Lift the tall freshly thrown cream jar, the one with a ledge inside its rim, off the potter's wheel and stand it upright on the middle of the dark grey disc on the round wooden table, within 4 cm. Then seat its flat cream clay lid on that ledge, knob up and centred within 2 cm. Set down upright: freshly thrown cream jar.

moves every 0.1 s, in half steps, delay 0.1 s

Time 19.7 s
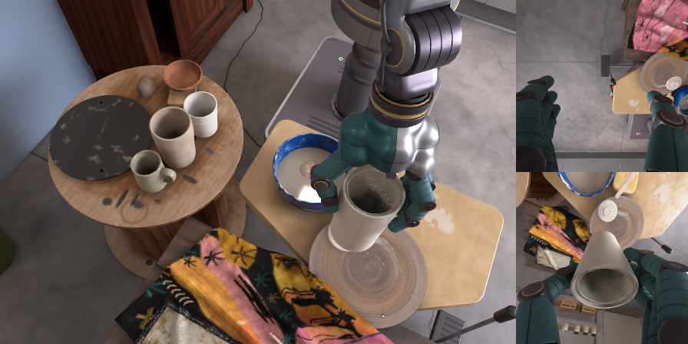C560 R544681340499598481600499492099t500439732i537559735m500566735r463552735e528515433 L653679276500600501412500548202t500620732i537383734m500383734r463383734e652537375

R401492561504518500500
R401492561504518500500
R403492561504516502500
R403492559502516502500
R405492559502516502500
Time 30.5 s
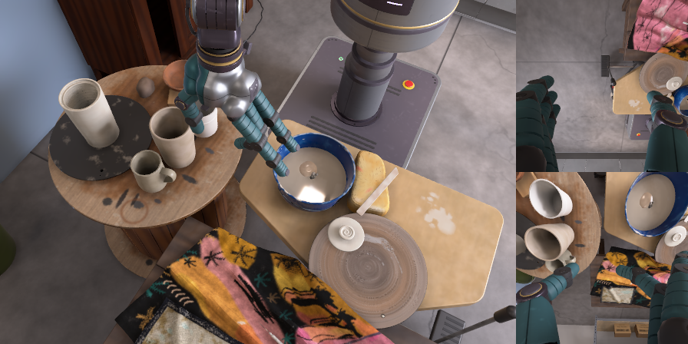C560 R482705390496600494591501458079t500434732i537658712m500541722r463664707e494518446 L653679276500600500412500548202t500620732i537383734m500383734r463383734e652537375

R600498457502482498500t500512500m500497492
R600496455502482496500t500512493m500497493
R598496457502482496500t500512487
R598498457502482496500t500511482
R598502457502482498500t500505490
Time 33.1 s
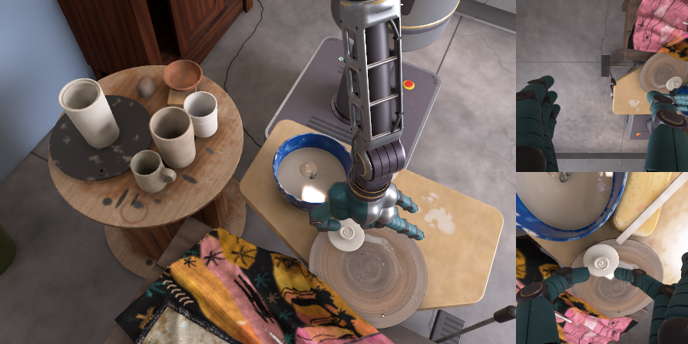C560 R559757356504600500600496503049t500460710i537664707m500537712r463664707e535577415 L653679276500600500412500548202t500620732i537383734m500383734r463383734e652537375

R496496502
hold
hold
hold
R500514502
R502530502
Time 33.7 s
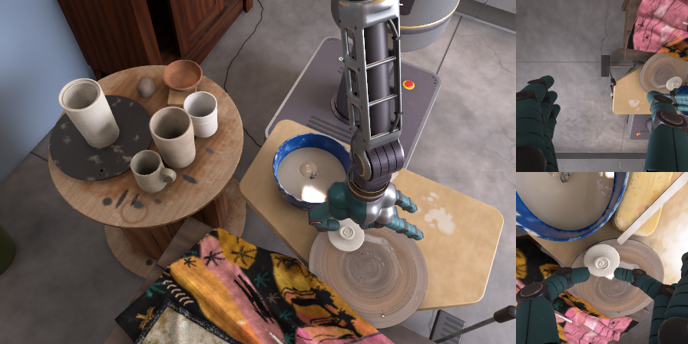C560 R558757356504600500600496503049t500460710i537664707m500537712r463664707e535577415 L653679276500600500412500548202t500620732i537383734m500383734r463383734e652537375

R502536504
R502528502e516536501
R500524502e516532501
R500520502e510532501
R500510502e502524502
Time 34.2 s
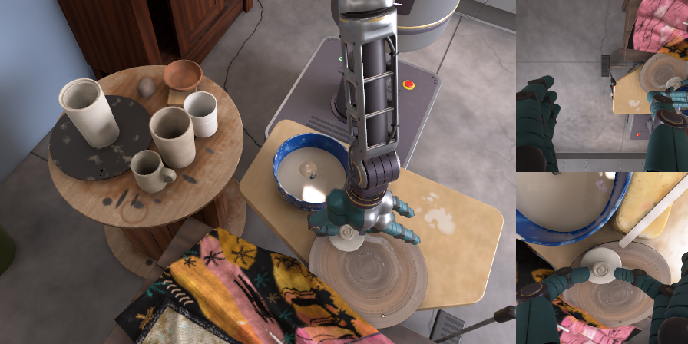C560 R559767356504600501600496503049t500460710i537664707m500537712r463664707e538587415 L653679276500600500412500548202t500620732i537383734m500383734r463383734e652537375

R500500502e502510502
Re498506502
R498496502498498500500
hold
R500496502
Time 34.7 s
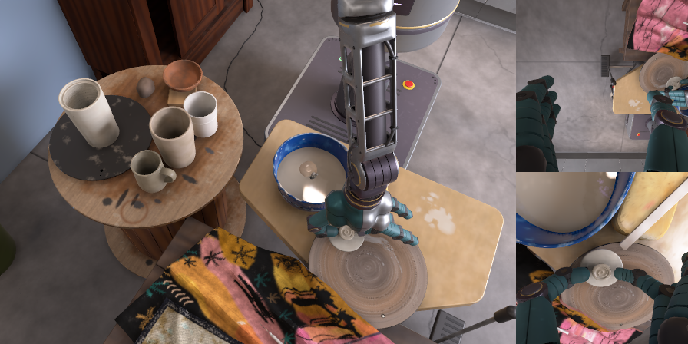C560 R559768356504600500600496504049t500460710i537664707m500537712r463664707e538587415 L653679276500600500412500548202t500620732i537383734m500383734r463383734e652537375

Rt500503498m500498498
Rt500505498m500496498
hold
Rt500506499m500495500
Rm500495500
Rt500504500m500495500
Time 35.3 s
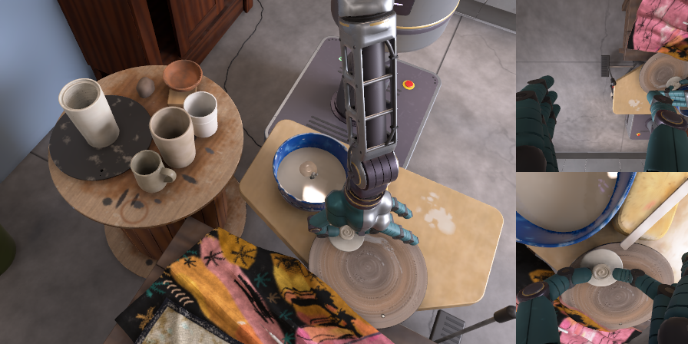C560 R559768356504600500600496504038t500466708i537664707m500532711r463664707e538587415 L653679276500600500412500548202t500620732i537383734m500383734r463383734e652537375

Rt500503500m500495500
Rt500498499m500499499
Rt500500499i500496504m500496498r500496503
Ri500492506r500490508
Rt500503499i500490508m500496499r500490508
R498490502i500490508r500490507
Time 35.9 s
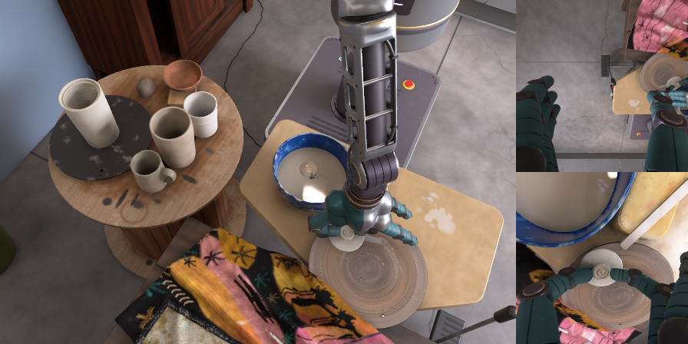C560 R559768356504600500600496504034t500466708i537660710m500529710r463660710e538587415 L653679276500600500412500548202t500620732i537383734m500383734r463383734e652537375

R498482502i500492506r500491507
R500476502t500503499i500491506m500496499r500492506
R500468502i500489507m500495499r500492506
R500452502t500504498i500490506m500494498r500489507
R500434500t500505498i500491506m500493497r500489507
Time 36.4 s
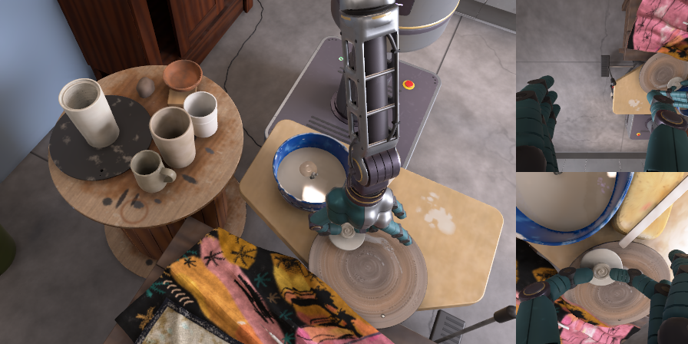C560 R559763356504600499600497504032t500467708i537644722m500527711r463645722e537579415 L653679276500600500412500548202t500620732i537383734m500383734r463383734e652537375

R500438502i500490506r500490506
R500454502i500490505r500491505
R500476504i500489506r500493503
Ri500492504r500494502
Rr500495502
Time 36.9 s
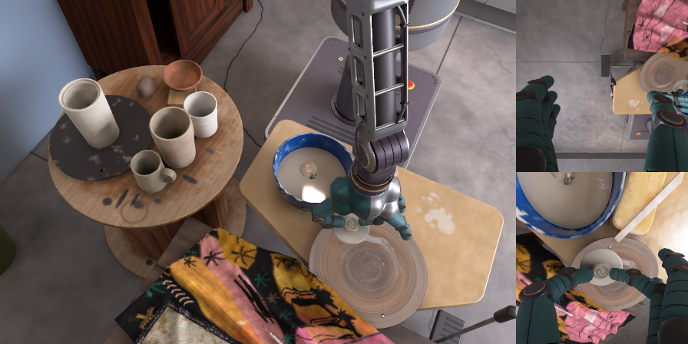C560 R559751356504600499600497504032t500467708i537630729m500527711r463631730e537570415 L653679276500600500412500548202t500620732i537383734m500383734r463383734e652537375

Ri500497501r500496502
R498492502
R498472502
R496446502
R492418505500502500500
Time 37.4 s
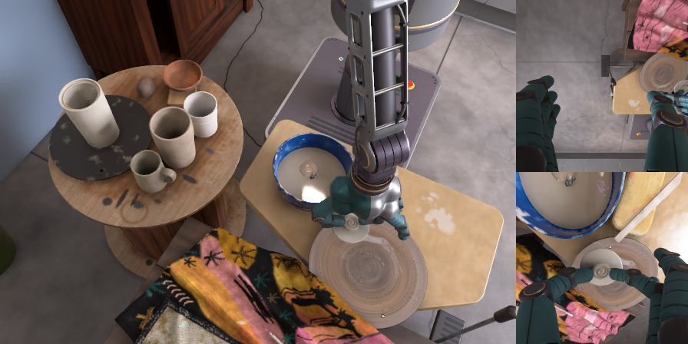C560 R559748356504600500600496504032t500467708i537624732m500527711r463625732e536566415 L653679276500600500412500548202t500620732i537383734m500383734r463383734e652537375

R487398507
R475390512
R463392517
R450400525504502500500
R438408530504506500500
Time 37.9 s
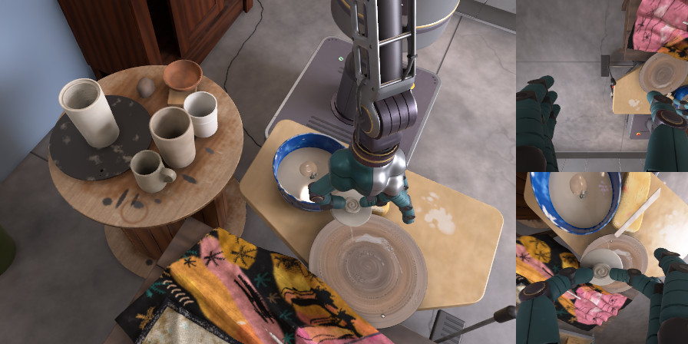C560 R553722359503600498600497503032t500467708i537624732m500528711r463625732e529540422 L653679276500600501412500548202t500620732i537383734m500383734r463383734e652537375

R425422535504514500500
R413434540506520499500
R406450545506524499500
R400464545504524500500
R396476548502522500500
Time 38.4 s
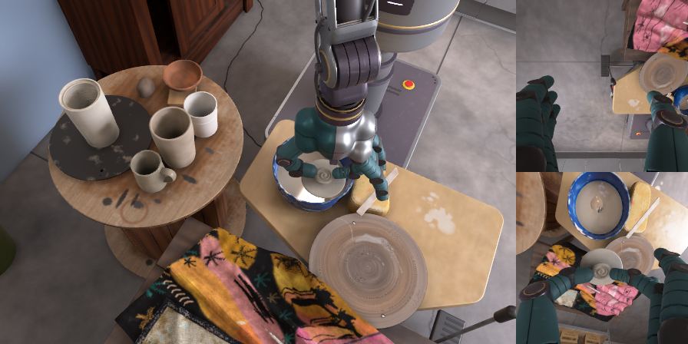C560 R534706367504600498599496490032t500467708i537624732m500527711r463625732e517526430 L653679276500600501412500548202t500620732i537383734m500383734r463383734e652537375

R396484550502520500500
R396490550504518500500
R396494550504518502500
R396498550502518502500e452502527
R398498548500518500500e450502529
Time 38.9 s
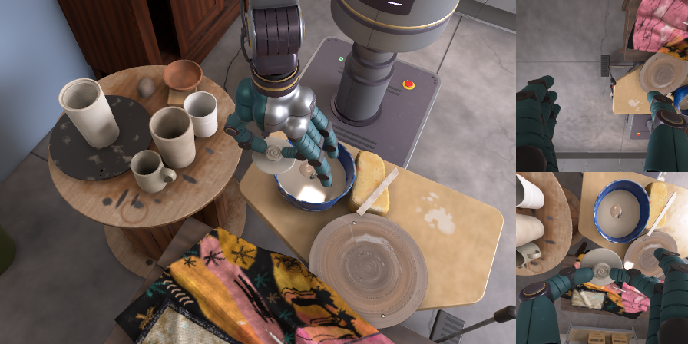C560 R506703380504600499596496471032t500467708i537624732m500527711r463625732e500521441 L653679276500600500412500548202t500620732i537383734m500383734r463383734e652537375

R398496548502518500500e445506531
R396496550502518502500
R396496550502518502500
R398498550500518502500
R398496548500518502500
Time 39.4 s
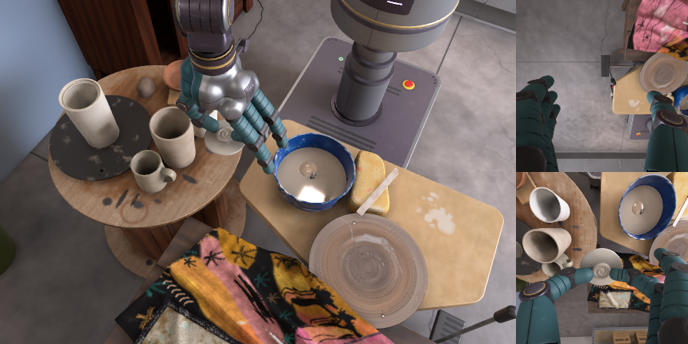C560 R479703392503600499589497455032t500467708i537624732m500527711r463625732e485520451 L653679276500600500412500548202t500620732i537383734m500383734r463383734e652537375

R398496550500518502500
R396496548500518502500
R398496550500518500500
R398498550500518500500
R398498550498518502500
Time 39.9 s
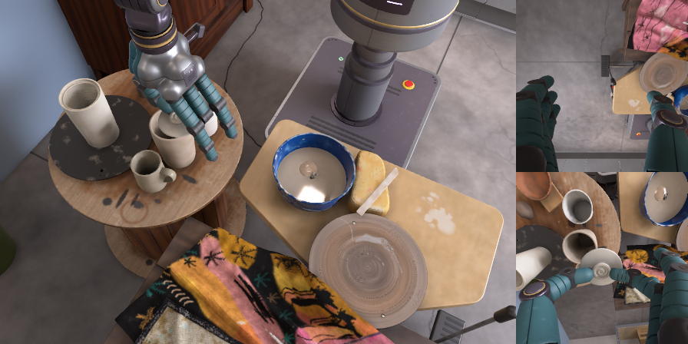C560 R448703405503600499580497439032t500467708i537624732m500527711r463625732e468523465 L653679276500600500412500548202t500620732i537383734m500383734r463383734e652537375

R396498550498518502500
R398496550500518502500
R396496548500518502500
R398496548498518502500
R398498550498518502500
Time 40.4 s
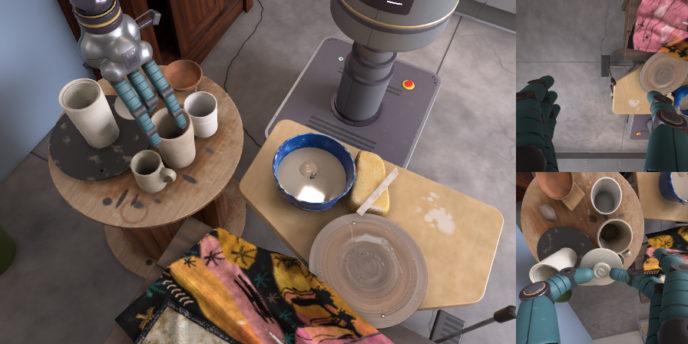C560 R420703418502600498568497427032t500467708i537624732m500527711r463625732e457528477 L653679276500600500412500548202t500620732i537383734m500383734r463383734e652537375

R398498550498518502500
R398502550500516502500e468544525
R402508547500516502500e470550521
R410524542498516502500e467562517
R421538537498516502500e473568509
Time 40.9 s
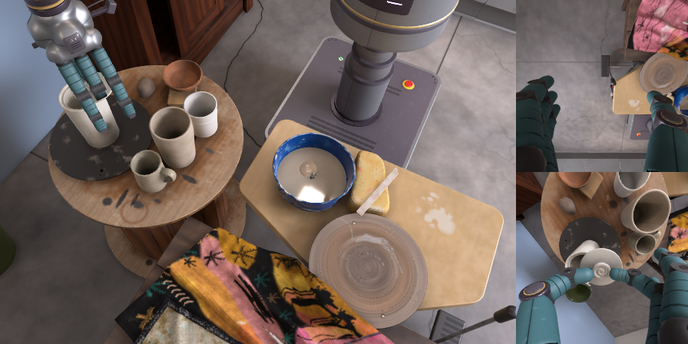C560 R393704430503600498556497417032t500467708i537624732m500527711r463625732e448539486 L653679276500600500412500548202t500620732i537383734m500383734r463383734e652537375

R450546525498510504500
R479540510
R498522502
R502504502500500504500
hold
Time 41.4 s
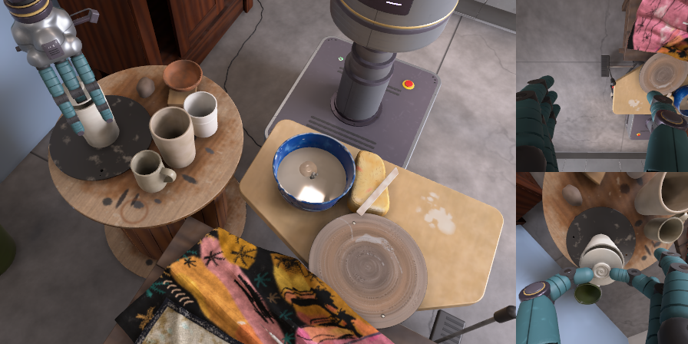C560 R384714434503600497551496414032t500467708i537624732m500527711r463625732e445549487 L653679276500600500412500548202t500620732i537383734m500383734r463383734e652537375

hold
hold
hold
R504496500
hold
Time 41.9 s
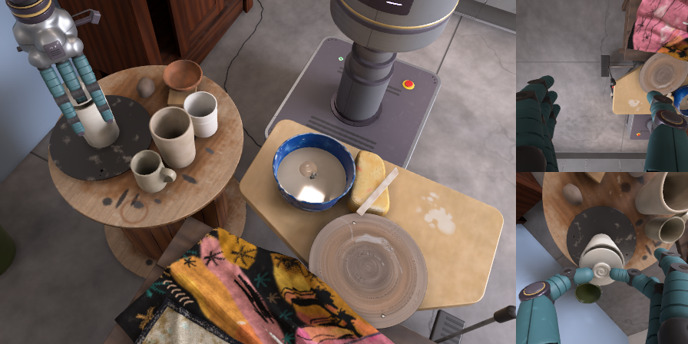C560 R384714434501600497551497414032t500467708i537624732m500527711r463625732e445548486 L653679276500600500412500548202t500620732i537383734m500383734r463383734e652537375

hold
R502496502
hold
hold
R500504502
R500512500
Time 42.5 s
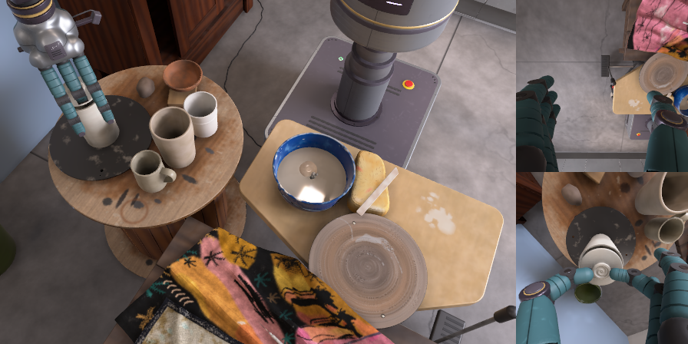C560 R384714434501600497551497414032t500467708i537624732m500527711r463625732e445548486 L653679276500600500412500548202t500620732i537383734m500383734r463383734e652537375

R502514500
R502510500
R500508502
R500508504
hold
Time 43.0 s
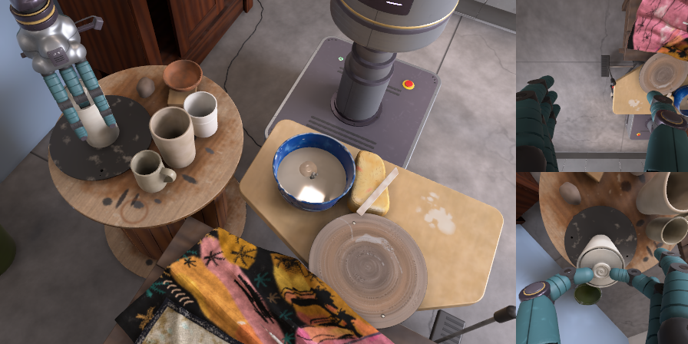C560 R384718433502600497551497414032t500467708i537624732m500528711r463625732e445552485 L653679276500600500412500548202t500620732i537383734m500383734r463383734e652537375

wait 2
R502500502t500504499m500494498
R502498502t500501499m500498499
Rt500499500m500501500
Rt500498500m500502500
Rt500497500m500503500
Rt500497500m500503500
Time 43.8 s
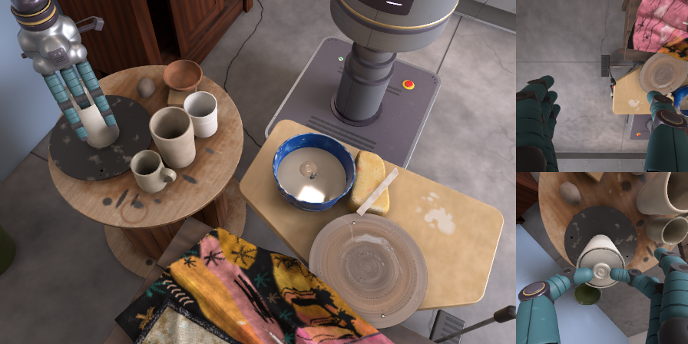C560 R385719433502600497551497414034t500466708i537624732m500529710r463625732e445551485 L653679276500600500412500548202t500620732i537383734m500383734r463383734e652538375

R500496502t500494501i500517492m500507500r500516492
R500492502t500495500i500522488m500507500r500525486
R500474502i500522487r500525485
R502450502i500521485r500521485
R511420505i500517488r500516488
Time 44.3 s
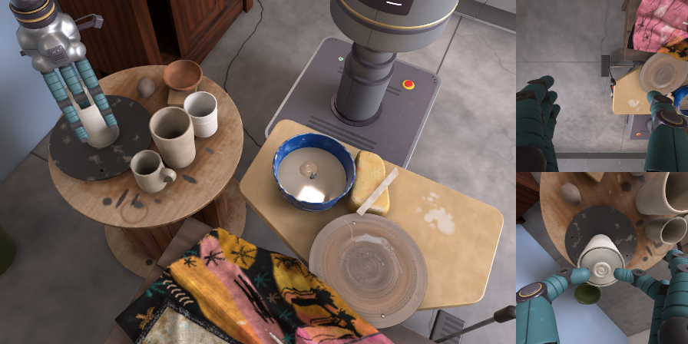C560 R384716433501600497551497414047t500461708i537646720m500537711r463649718e445550486 L653679276500600500412500548202t500620732i537383734m500383734r463383734e652537375

R523402512i500513490r500511491
R538400523i500507494r500506495
R549414530
R547438530i500502498r500504496
R536460521t500501500
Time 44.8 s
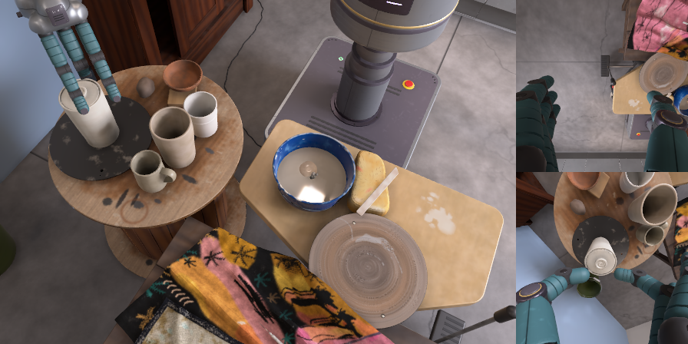C560 R393693438500600496551497414049t500460708i537663707m500537711r463661709e451527492 L653679276500600500412500548202t500620732i537383734m500383734r463383734e652538375

R521482512
Rr500505496
L500496502
Rr500503497
hold
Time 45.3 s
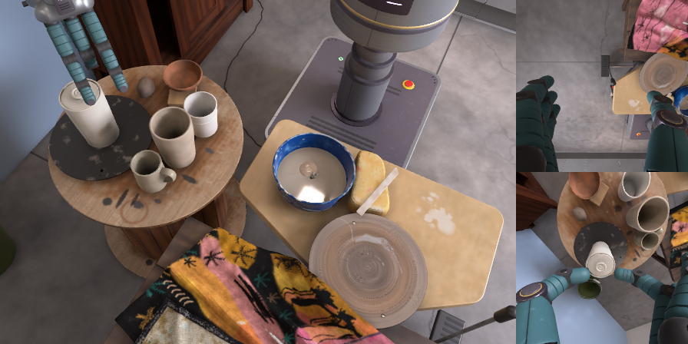C560 R396690440501600497551497414048t500461708i537664707m500537711r463664706e453521494 L653679276500600500412500548202t500620732i537383734m500383734r463383734e652538375

hold
hold
R502496502
hold
hold
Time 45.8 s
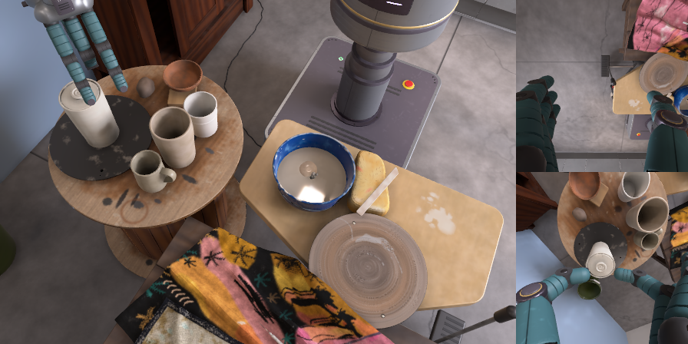C560 R396690440501600497551497414048t500461708i537664707m500537711r463665706e453521494 L653679276500600500412500548202t500620732i537383734m500383734r463383734e652538375

hold
hold
hold
hold
hold
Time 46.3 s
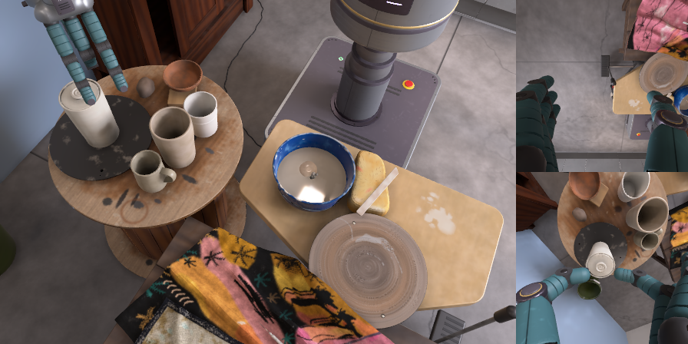C560 R396689440501600497551497414048t500461708i537664707m500537711r463665706e453521494 L653679276500600500412500548202t500620732i537383734m500383734r463383734e652538375

done
